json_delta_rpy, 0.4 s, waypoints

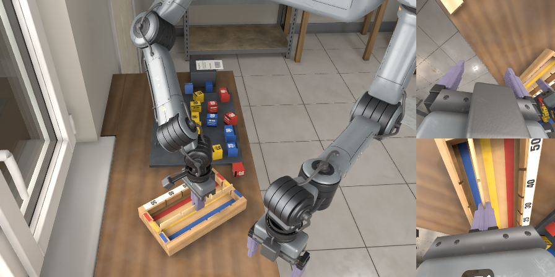R 356 -83 69, 0 0 -100, -25 -97 0, 3. L 460 214 205, 0 0 -100, 0 -100 0, 94. Base. Camera 895 374 946, -59 -46 -66, -63 78 1

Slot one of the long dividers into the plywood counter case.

{"right": {"position": {"x": -1.8, "y": -0.7, "z": -17.0}, "grip": 0.00}, "base": {"forward": 0.0, "left": -0.2, "turn_left": 0.0}}
